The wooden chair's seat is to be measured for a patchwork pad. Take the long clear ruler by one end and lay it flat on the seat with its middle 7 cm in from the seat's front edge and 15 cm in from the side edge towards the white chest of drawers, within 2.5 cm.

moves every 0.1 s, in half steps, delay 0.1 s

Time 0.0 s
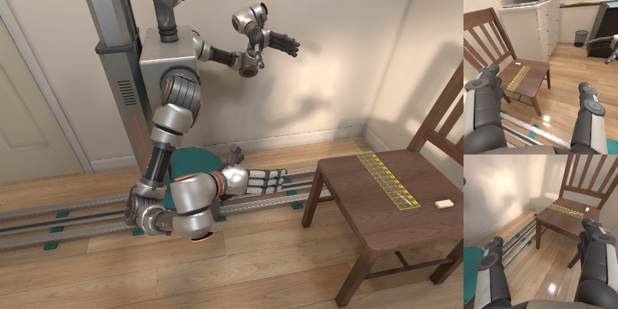C541 R517629385570532564570490429126t500425645i523574647m500574647r477574647e428669381 L540592491552533421415517451126t500576645i523426647m500426647r477426647e518639587

hold
B500500497
B499500490
B499500480
B498500470
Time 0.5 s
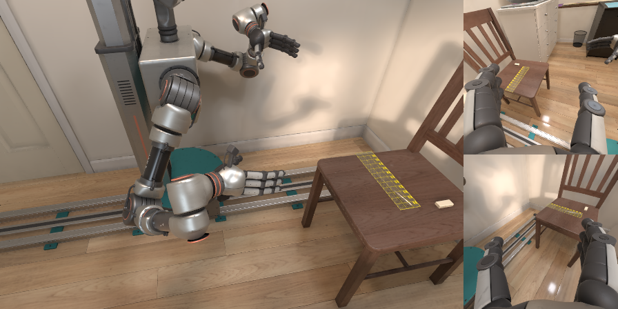C541 R514629383571532562568490427126t500425645i523574647m500574647r477574647e424669381 L540592488550533419413517454126t500576645i523426647m500426647r477426647e520639584

B498500460
B497500451
B497500443
B497499436
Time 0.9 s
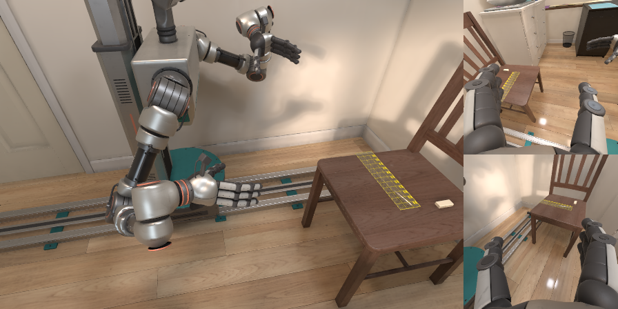C541 R496629372580532551557490418126t500425645i523574647m500574647r477574647e407669383 L537592472538533413407517467126t500576645i523426647m500426647r477426647e531639571

B496499431
B496500426
B496499423
B496498421
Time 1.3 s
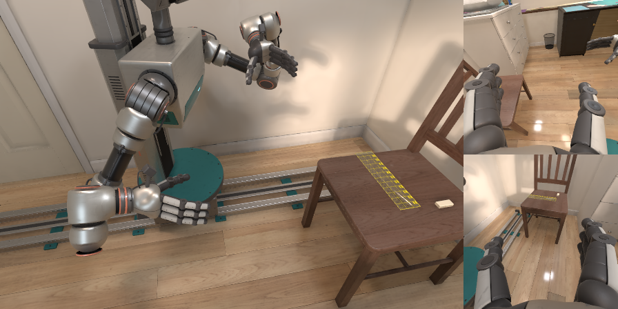C541 R466629360589532532537490408126t500425645i523574647m500574647r477574647e382669391 L528592449517533407402517488126t500576645i523426647m500426647r477426647e544639546

B495498420
B495498421
B496498423
B497498426
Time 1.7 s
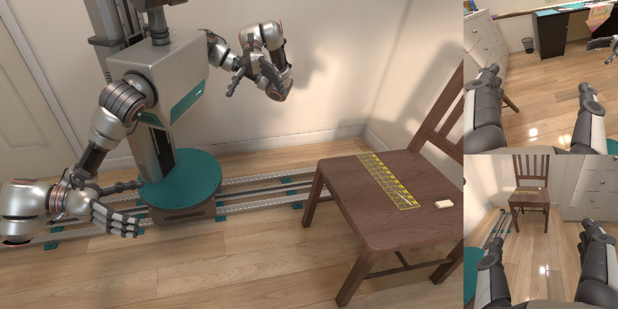C541 R430629355594532510514490402126t500425645i523574647m500574647r477574647e356669405 L512592426495533406402517511126t500576645i523426647m500426647r477426647e551639517

B497497430
B497497436
B498498443
B498499451
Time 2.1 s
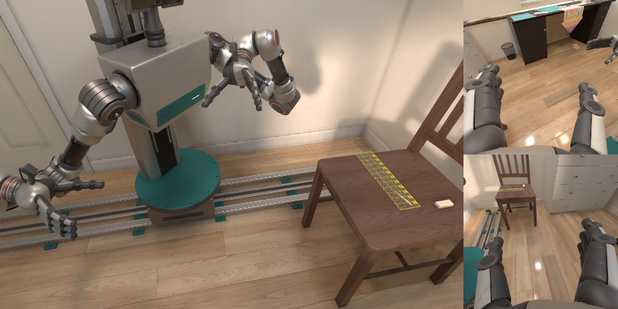C541 R401629356594532491494490401126t500425645i523574647m500574647r477574647e339669420 L495592410476533408406518530126t500576645i523426647m500426647r477426647e551639492

B498499459
B499498469
B500499479
B500500489
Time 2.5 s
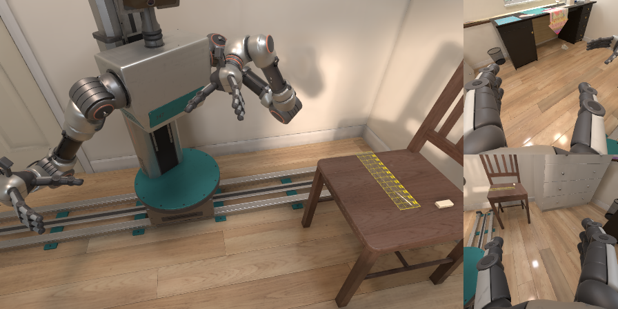C541 R387629359593532482485490402126t500425645i523574647m500574647r477574647e331669429 L486592403467533411410517540126t500576645i523426647m500426647r477426647e550639479

hold
hold
hold
hold
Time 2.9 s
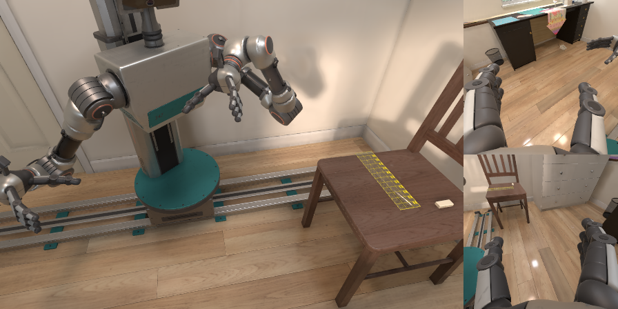C541 R387629359593532482484490402126t500425645i523574647m500574647r477574647e331669429 L486592403467533411410517540126t500576645i523426647m500426647r477426647e550639478

hold
R500510500e500508500 L500508500e500508500
R500524500e500524500 L500524500e500524500
R500538500e500538500 L500540500e500540500
R500548500e502546503 L500550500e500548504
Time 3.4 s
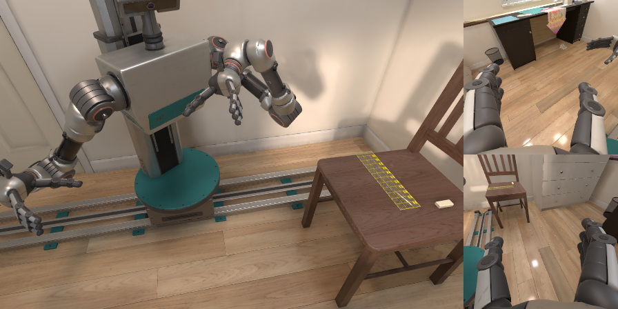C541 R387634360593532482484490402126t500425645i523574647m500574647r477574647e331673429 L486597403467533411410517540126t500576645i523426647m500426647r477426647e550644479

R500554500e506548506 L500554500e500552507
R500546500e504544502 L500546500e499546503
R500540500e500540500 L500538500e500540500
R500540500e500538500 L500538500e500538500
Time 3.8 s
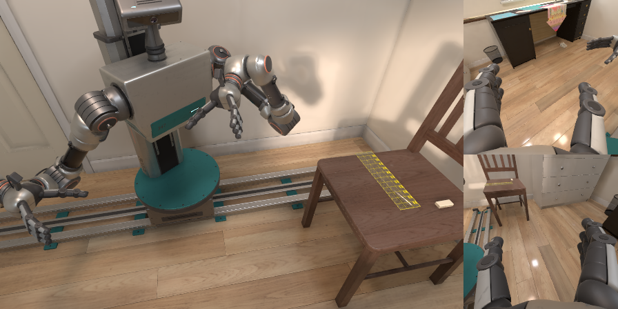C541 R387644360593532482484490402126t500425645i523574647m500574647r477574647e332683430 L486607403467533411410517540126t500576645i523426647m500426647r477426647e550654479

R500538500e499538498 L500538500e502538499
R500532500e495538496 L500534500e501534494
R500522500e493530493 L500522500e501524490
hold
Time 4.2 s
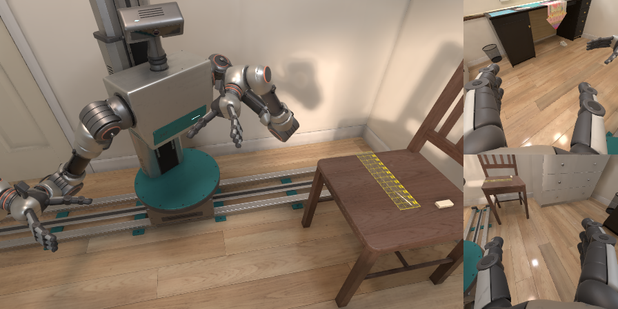C541 R387651359593532482484490402126t500425645i523574647m500574647r477574647e331691429 L486614403467533411410517540126t500576645i523426647m500426647r477426647e550661478

L500500500
hold
hold
hold
R500500500 L514508510498504508500t500495500i500505500m500505500r500505500
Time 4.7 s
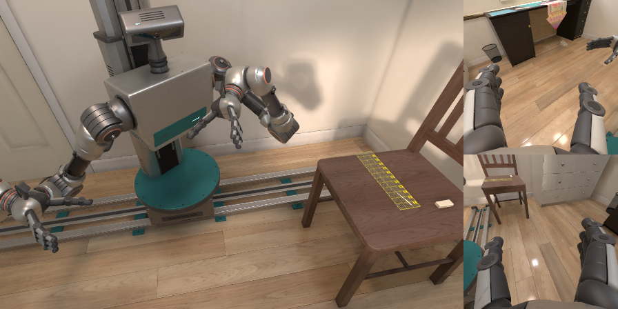C541 R387651359593532482484490402126t500425645i523574647m500574647r477574647e331691429 L486614403467533411410517540126t500576645i523426647m500426647r477426647e550661478

L529516524496510517500t500490500i500510500m500510500r500510500
L548524538496516527500t500488500i500512500m500512500r500512500
L562530549494520535500t500490500i500511500m500511500r500511500e483598603
L574534557490518540500t500492500i500511500m500511500r500511500e461608615
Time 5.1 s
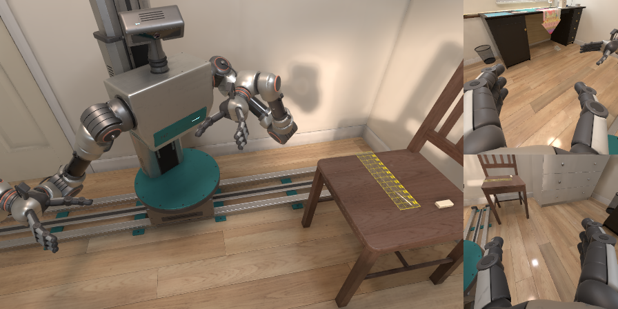C541 R387651359593532482484490402126t500425645i523574647m500574647r477574647e331691429 L493618410455525414412505548110t500565645i523438647m500438647r477438647e549677495

L582536562487514544500t500494500i500511500m500511500r500511500e445604615
L586534561486508545500t500494500i500511500m500511500r500511500e434592606
L589532558485504543500t500494500i500511500m500511500r500511500e426580589
L589530558485498540500t500492499i500511500m500511500r500511500e422566575
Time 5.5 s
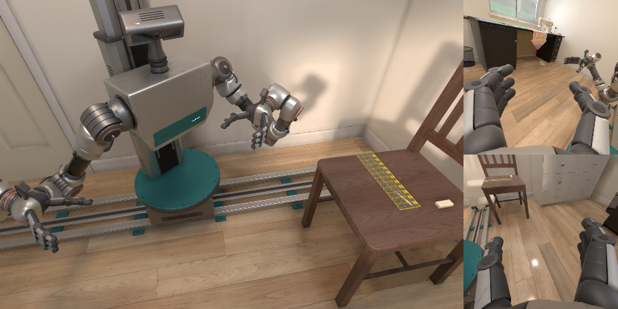C541 R387651359593532482484490402126t500425645i523574647m500574647r477574647e331691429 L511624423444500417419483556090t500558646i523451647m500451647r477451647e536696517

L587530556485492540500t500491499i500510500m500510500r500510500
L589530555489488538500t500490500i500505500m500505500r500505500
L590530552490484537500t500490500i500503500m500503500r500503500
L590528552492482536500t500490500
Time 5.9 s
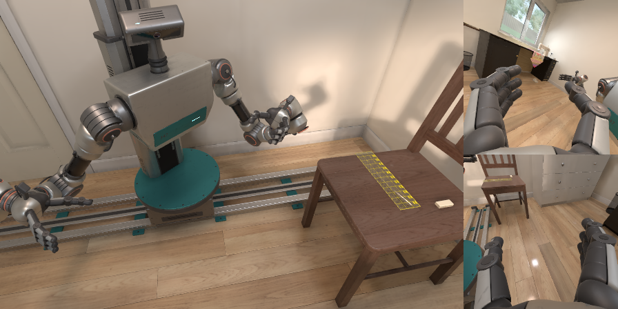C541 R387651359593532482484490402126t500425645i523574647m500574647r477574647e331691429 L530630435452477415422466553070t500549645i523461647m500461647r477461647e521705530

L590530552495480534500t500496499i500505499m500505499r500505499
L589530550498478534500t500500499i500501500m500501500r500501500
L589530550500476533500t500499500
L590532549503476531500t500497500
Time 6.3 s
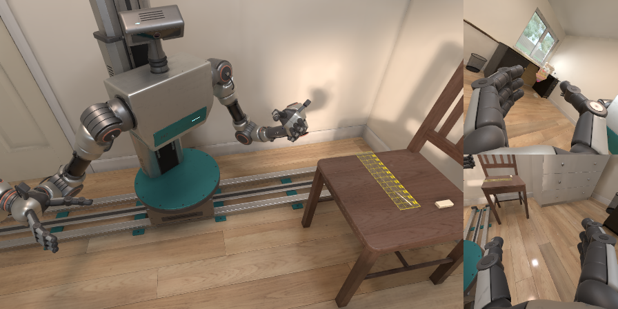C541 R387651359593532482484490402126t500425645i523574647m500574647r477574647e331691429 L550636446474465410426448542062t500543645i523463647m500463647r477463647e512709538

L589534548508476531500
L589534548510474531500
L589534548512474530500
L587536547514476529500
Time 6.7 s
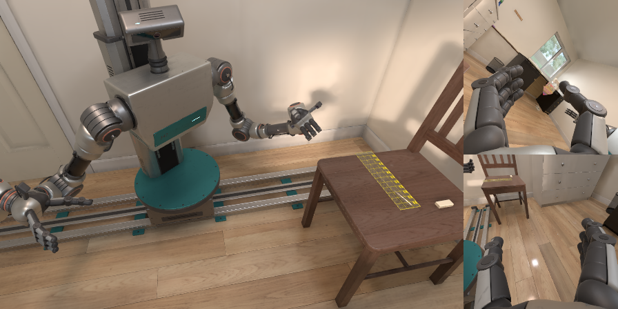C541 R387651359593532482484490402126t500425645i523574647m500574647r477574647e331691429 L570643457499467406434429526060t500540645i523462647m500462647r477462647e510708547

L586540545519476530500
L587540544522478531500e527474561
L587540544524480530500e535464563
L586542542528482532500e546452573
